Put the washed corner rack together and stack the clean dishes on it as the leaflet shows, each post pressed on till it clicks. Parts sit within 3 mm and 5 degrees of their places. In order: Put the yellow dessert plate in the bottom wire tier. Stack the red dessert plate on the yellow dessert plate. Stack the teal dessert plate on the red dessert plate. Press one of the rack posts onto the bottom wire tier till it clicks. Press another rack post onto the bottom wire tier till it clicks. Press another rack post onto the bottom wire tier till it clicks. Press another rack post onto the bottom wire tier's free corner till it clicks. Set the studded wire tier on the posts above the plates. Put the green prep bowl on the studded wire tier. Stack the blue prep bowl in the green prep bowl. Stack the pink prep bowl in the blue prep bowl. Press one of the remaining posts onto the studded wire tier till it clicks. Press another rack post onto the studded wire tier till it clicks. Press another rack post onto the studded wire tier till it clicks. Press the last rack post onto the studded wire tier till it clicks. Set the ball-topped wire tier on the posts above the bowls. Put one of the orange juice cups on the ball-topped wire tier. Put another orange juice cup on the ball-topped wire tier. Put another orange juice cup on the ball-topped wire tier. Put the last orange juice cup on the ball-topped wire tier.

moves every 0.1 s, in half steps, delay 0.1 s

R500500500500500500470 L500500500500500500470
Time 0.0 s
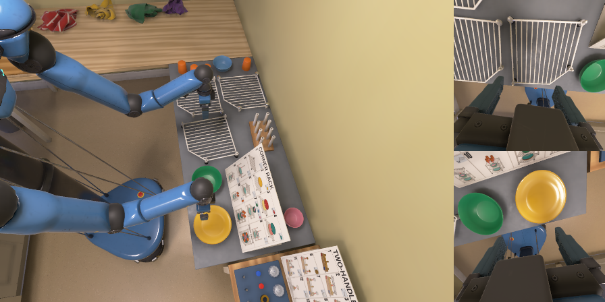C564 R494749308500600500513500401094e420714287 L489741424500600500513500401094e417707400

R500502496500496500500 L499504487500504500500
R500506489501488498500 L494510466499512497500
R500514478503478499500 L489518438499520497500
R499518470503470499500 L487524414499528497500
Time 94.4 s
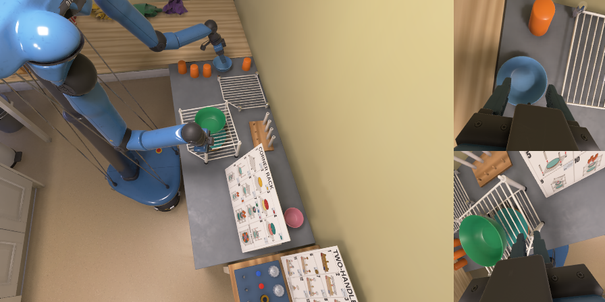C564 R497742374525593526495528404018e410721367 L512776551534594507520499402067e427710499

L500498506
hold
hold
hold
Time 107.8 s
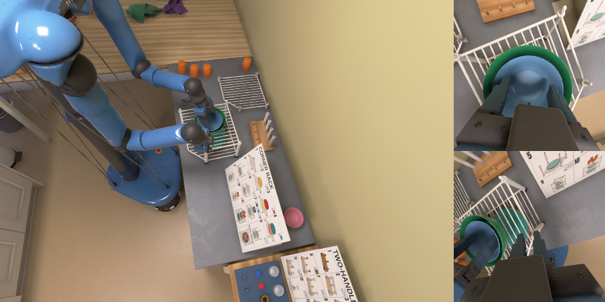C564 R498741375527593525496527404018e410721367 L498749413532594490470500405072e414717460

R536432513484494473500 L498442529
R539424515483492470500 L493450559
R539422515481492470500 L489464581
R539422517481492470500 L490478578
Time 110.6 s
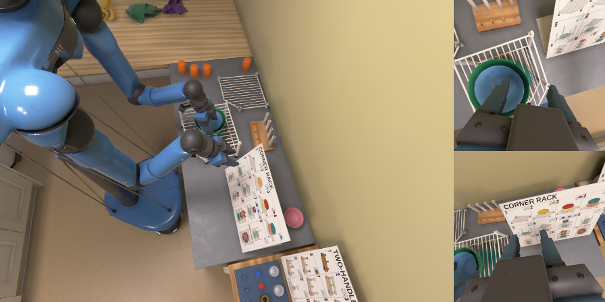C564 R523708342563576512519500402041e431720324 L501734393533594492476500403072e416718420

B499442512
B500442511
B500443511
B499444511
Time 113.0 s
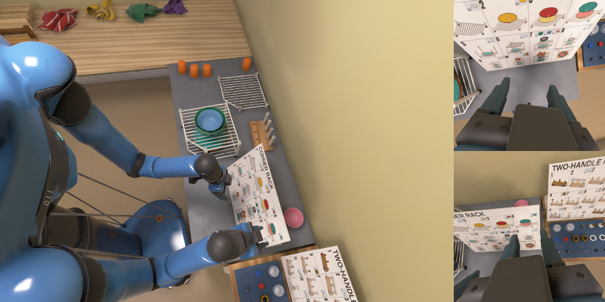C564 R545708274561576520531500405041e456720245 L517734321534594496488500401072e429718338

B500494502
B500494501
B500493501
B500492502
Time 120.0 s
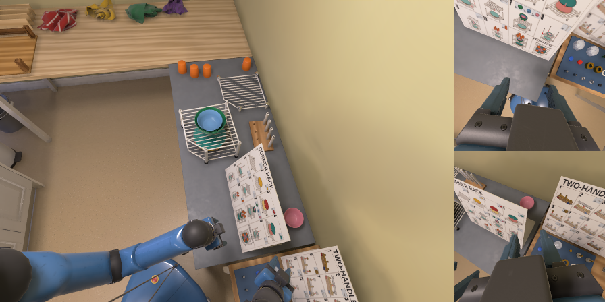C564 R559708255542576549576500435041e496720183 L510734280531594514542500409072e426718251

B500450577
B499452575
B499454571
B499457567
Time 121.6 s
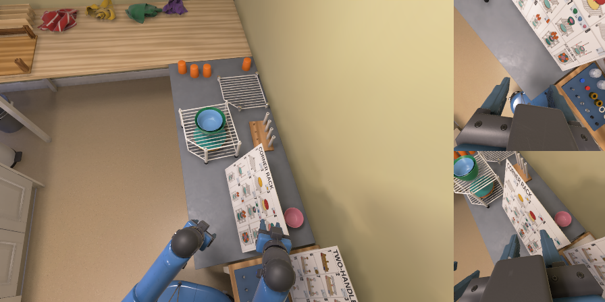C564 R552708284512576563598500481041e534720192 L497734282520594528581500442072e440718214

hold
hold
hold
hold
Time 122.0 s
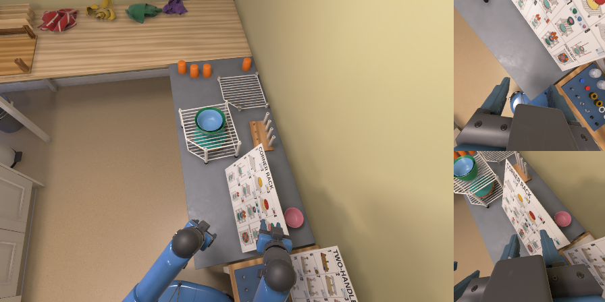C564 R553708284512576563598500481041e534720192 L497734282520594528581500442072e440718214

R498502500 L498502500
R500512500e500512500 L500512500e500512500
R500528500e500530502 L500528500e500530500
R502542500e500540500 L500542500e500540500
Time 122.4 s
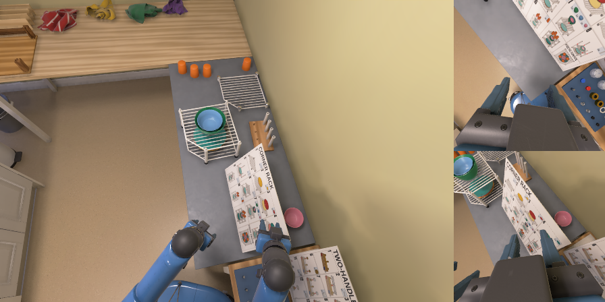C564 R552711284512576563598500481041e534721192 L497736282520594528581500442072e440719214

R500548500e498542494 L502548500e498542498
R500546500e498542494 L500546500e498540498
R500542500e500540496 L498542500e498540498
R500538498e500540500 L500538498e500540500
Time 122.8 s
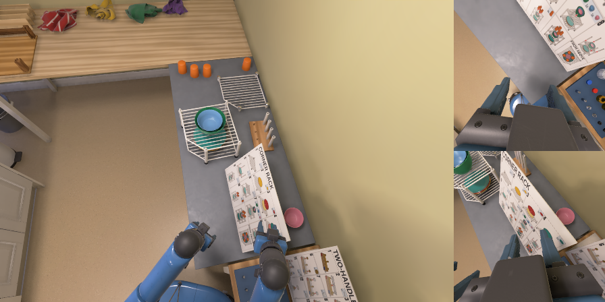C564 R552721285512576563598500481041e534730191 L497746282520594528581500442072e440729213

R500528498e502538510 L500528498e504540504
R500512500e502524512 L500512500e504524504
hold
hold
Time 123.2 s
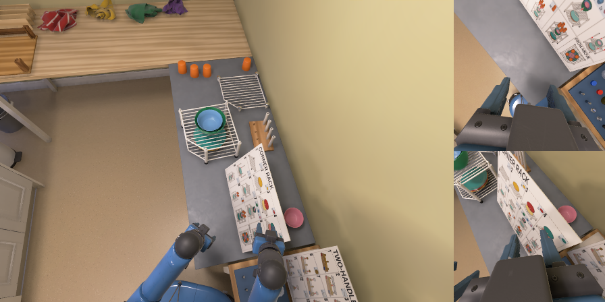C564 R552726284512576563598500481041e534738192 L497751282520594528581500442072e440736214

hold
hold
R520498507496498498500
R541496516494494496500
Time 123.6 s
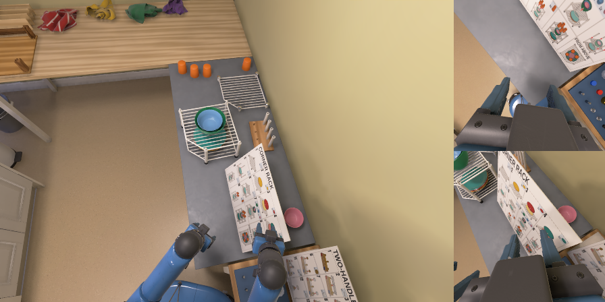C564 R553726284512577563598500481041e534737192 L497751282520594528581500442072e440736214

R559496524490492494500
R573494529488490492500
R579492529486490491500
R577494527486490491500
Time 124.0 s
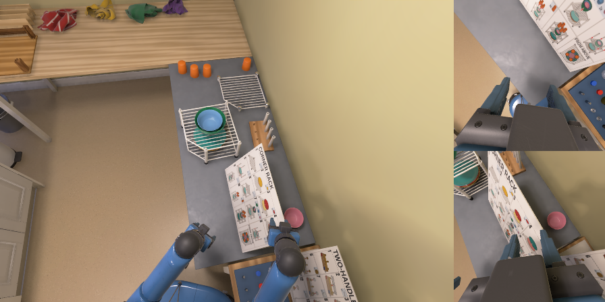C564 R567725290512581558599493489041e540735202 L497751282520594528581500442072e440736214

R575496529486490489500
R575504529486492487500
R569524529485496485500
R559542528483496485500
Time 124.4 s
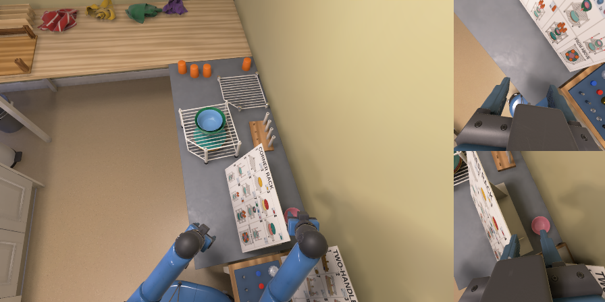C564 R584726297515586549599485497041e549729214 L497751282520594528581500442072e440736214

R543554524484492491500
R529560519488490498500
R519562515490486502500
R514564511492484506500
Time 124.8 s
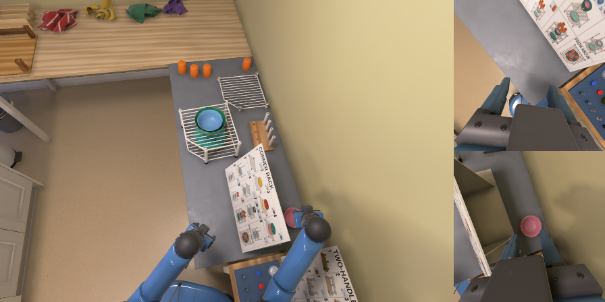C564 R593738302516590540598480506041e552726217 L497751282520594528581500442072e440736214

R512564508492484508500
R512564510492484508500
R514564511492484508500
R514564511492484508500
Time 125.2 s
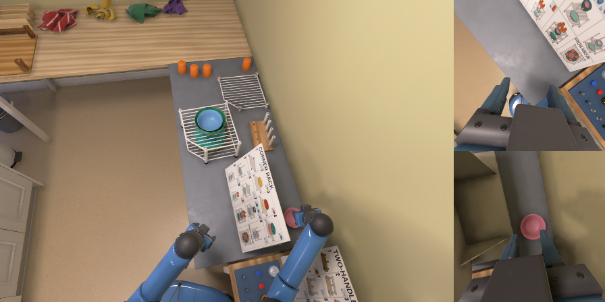C564 R596753305506593535597487520041e555725218 L497751282520594528581500442072e440736214

R512562510494484508500
R512562508494484506500
R514562509492484506500
R514560511492484508500
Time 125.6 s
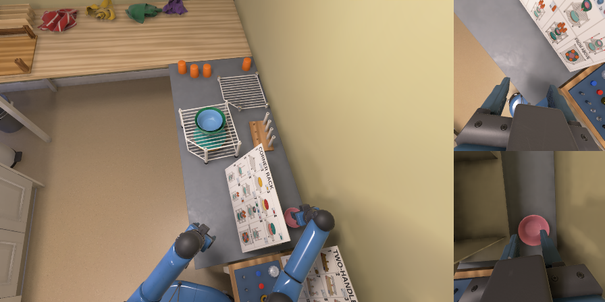C564 R599767307496596529594494533041e559722222 L497751282520594528581500442072e440736214

R512554508494486506500
R510544506494490504500
R506522504496494502500
R502504500
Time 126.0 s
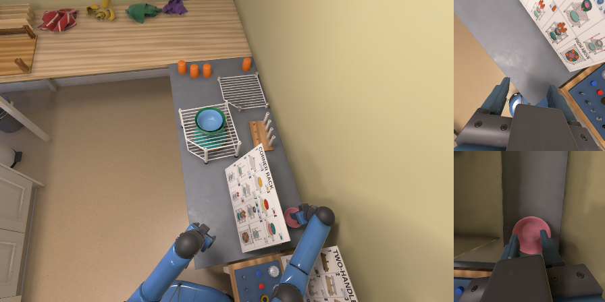C564 R602779309489597523591500541041e564716228 L497751282520594528581500442072e440736214

hold
hold
hold
hold
hold
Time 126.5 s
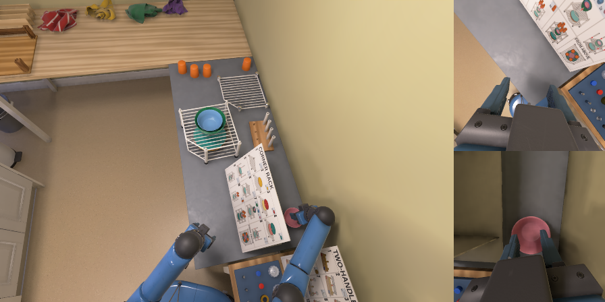C564 R602779309489597523591500542041e565715228 L497751282520594528581500442072e440736214

hold
hold
R500510500504498502500
R502522500510496504500
R502534498512494506500
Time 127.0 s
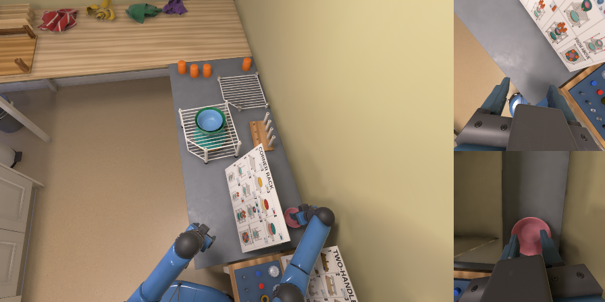C564 R601780309488596525590500543041e565715228 L497751282520594528581500442072e440736214

R502542496510494506500
R502540492506498502500
R502534490
R500530492
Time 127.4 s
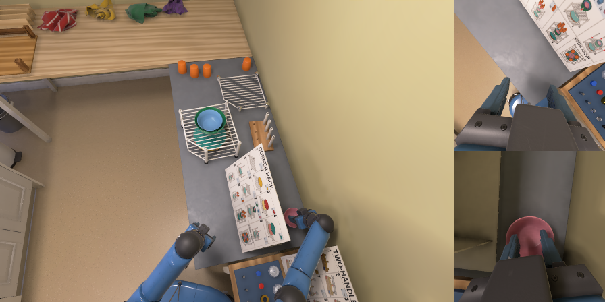C564 R602789308484594531589500545041e566715226 L497751282520594528581500442072e440736214

R500522498500500500530
R500510500
R502502500
hold
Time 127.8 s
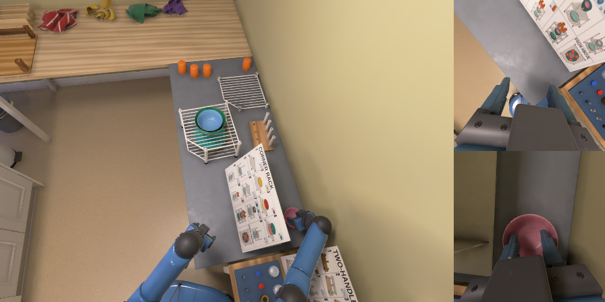C564 R602793307484594530589500545049e567715227 L497751282520594528581500442072e440736214

hold
hold
hold
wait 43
R500496500 L496498500500500500462
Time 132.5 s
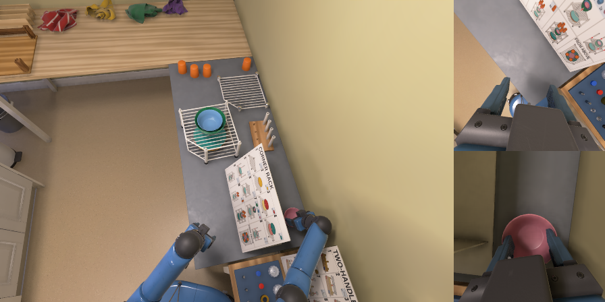C564 R602793307484594530589500545062e567714227 L497751282520594528581500442072e440736214

R498480502 L478494503502496500500
R498462504 L454488508504490498500
R494448510502498500500 L425482513508484498500
R487438516504494500500 L403478516510480498500
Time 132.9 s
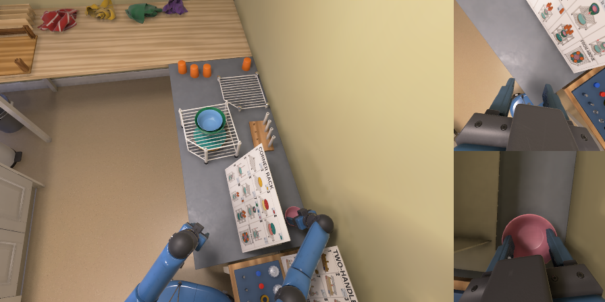C564 R602788308484594531589500546062e566716226 L490750284519593531584500446048e438737212

R481422519506490500500 L395476518510478498500
R475410523506486502500 L393474520510476498500
R471404523508482502500 L393474520510476498500
R471400525510482502500 L395474520510476498500
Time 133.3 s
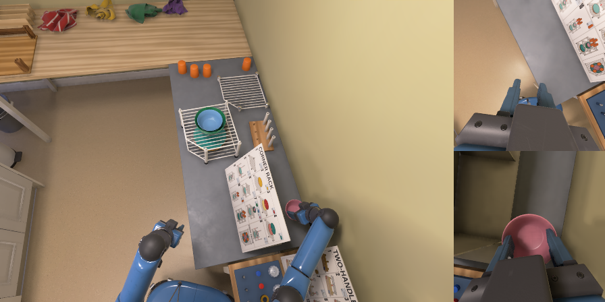C564 R597769312481592533585498553062e565716226 L467744288515590541592502461034e430738206

R471400525508482502500 L395476520510476498500
R469400525508482502500 L393474520510476500500
R469400525508482502500 L391474518510476500500
R469400525508482502500 L391474518510478498500
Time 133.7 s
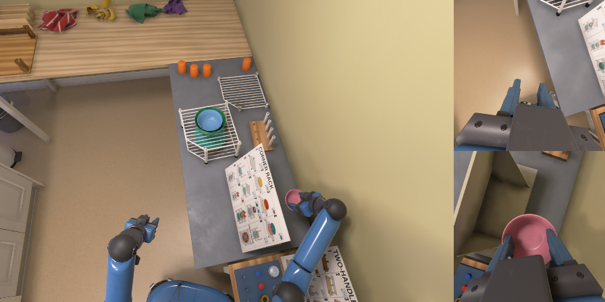C564 R591747318475590536577495564062e565714230 L443738292508587549598503479034e427739203

R469400523510482502500 L393474520510478498500
R463404521510484502500 L393474520510476498500
R446418510508492508500 L393474520512476498500
R428434497507500516500 L393474520512476500500
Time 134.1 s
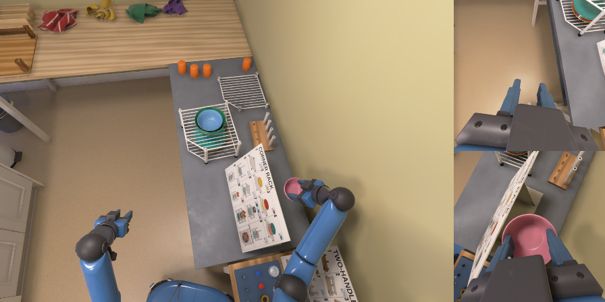C564 R583725323469587539568492572062e565708236 L419733296501582557600502496034e425739204

R413458484507510524500 L391474518510476500500
R403478476507518528500 L395474518510478498500
R395488470505520530500 L415480515508482498500
R395490470505520530500 L442484510506486500500
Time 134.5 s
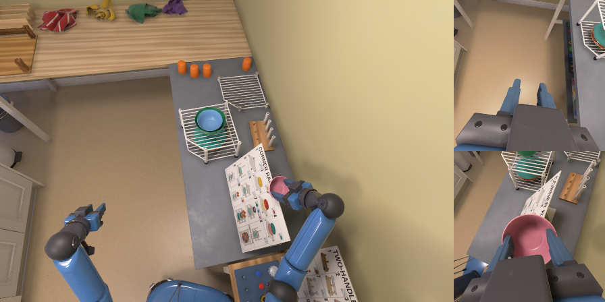C564 R563717319458578547575501566063e559714232 L396727300492578562599500513034e421738209

R397494470505520532500 L470490505
R399498468503520530500
R401508466499518516500
R405520464494512502500
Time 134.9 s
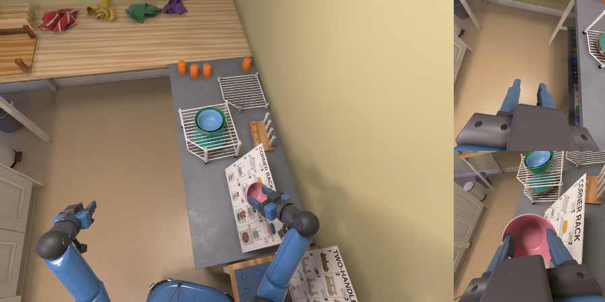C564 R540716312451567556583516553063e549725221 L391726301489577563599500517034e419737212

R409532462488508490500 L498500500
R411542462487506481500
R414546460485506479500
R416544461485506479500
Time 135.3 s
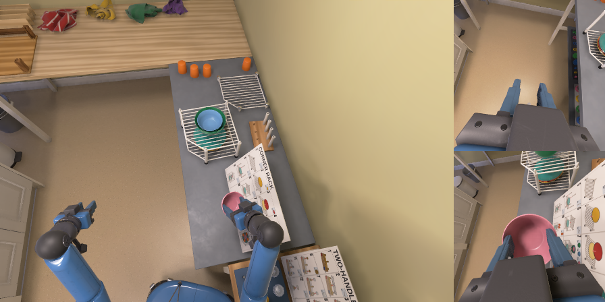C564 R519724303462576553588512546063e537731213 L390726301489577563599500517034e419737212

R418544461485504479500
R422542461485504479500
R437532469489504484500
R455524478492502488500
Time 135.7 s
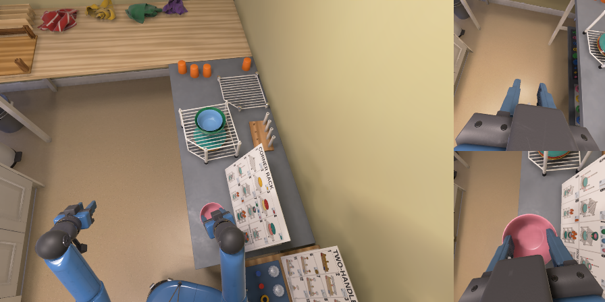C564 R501733295477586545591502542063e527733208 L390726301489577563599500517034e419737212

R478512489494500494500
R494502498498500500500
hold
R502500498
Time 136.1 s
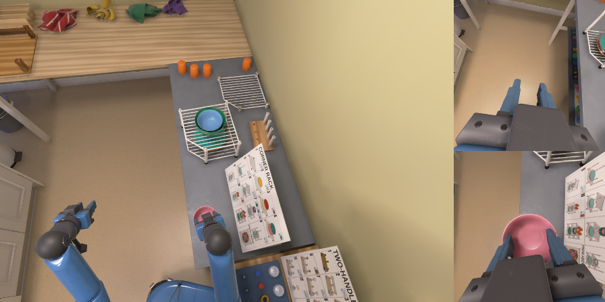C564 R497736293481588543591500541063e524733207 L390726301489577563599500517034e419737212

hold
hold
hold
hold
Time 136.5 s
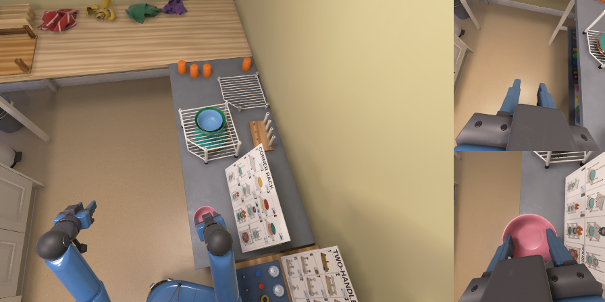C564 R497736293481588543591500541063e524733207 L390726301489577563599500517034e419737212

hold
hold
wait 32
B500505493
B501515477
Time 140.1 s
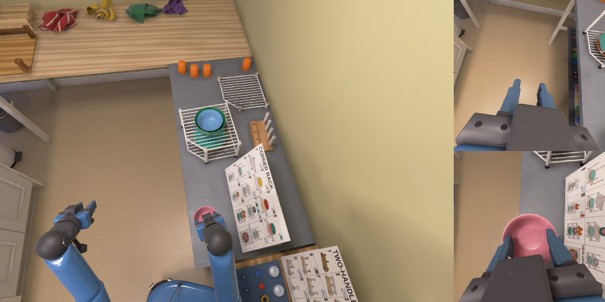C564 R497736293481588543591500541063e524733207 L390726301489577563599500517034e419737212

B503525460
B504532450
R492500504 B504535447
B504531453
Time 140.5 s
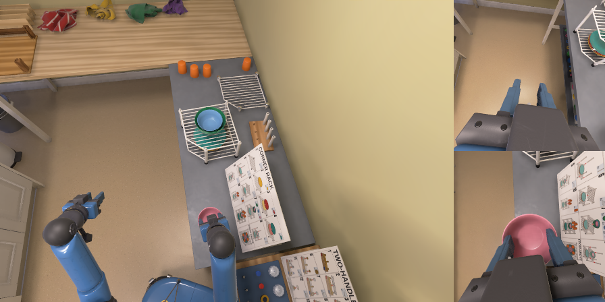C564 R502736292485588545595500531063e518733204 L397726312496576564600500506034e415737220

B503521467
B501508485
L511494494
B500499499
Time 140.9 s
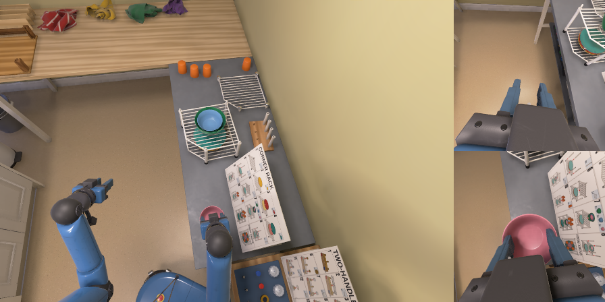C564 R504736293491588546598500521063e513733203 L401727324503577564600500496034e411737230

B500501498
B500503497
B500504497
B500504495
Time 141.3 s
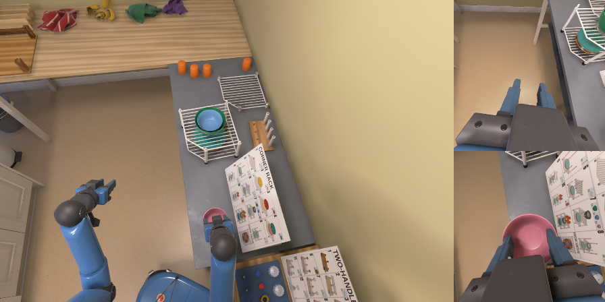C564 R506736292490588546598500520063e513733202 L404726323503576564600500495034e412737230

B500504494
B501504493
B501505492
B500505491
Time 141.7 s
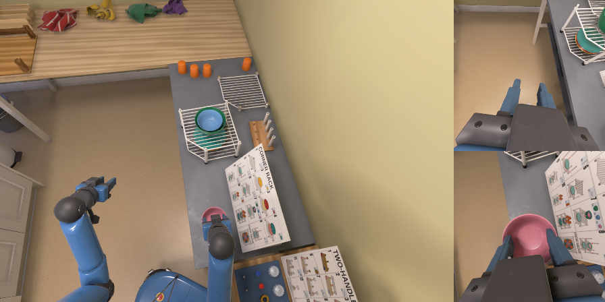C564 R506736292491588546598500518063e512733202 L404726325504577564600500494034e411737232

B500506491
B501507490
B501508489
B500508488
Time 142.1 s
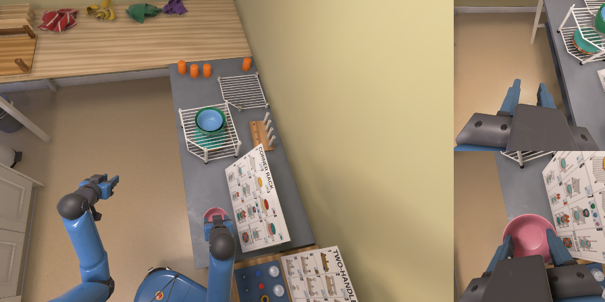C564 R507736292493588547599500515063e510733202 L406726328506577564600500491034e410737234

B500508488
B501508487
B501508486
B501509486
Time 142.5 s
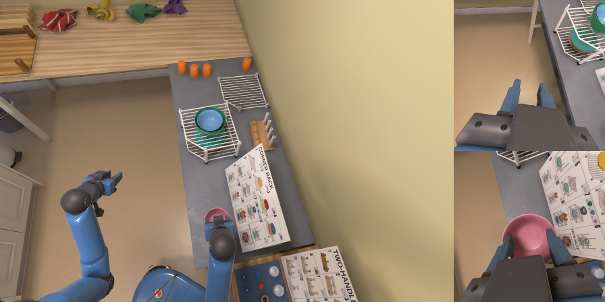C564 R508736292494588547599500512063e508733202 L409726331508577564599500487034e410737238

B501509486
B501510485
B501510484
B501510484
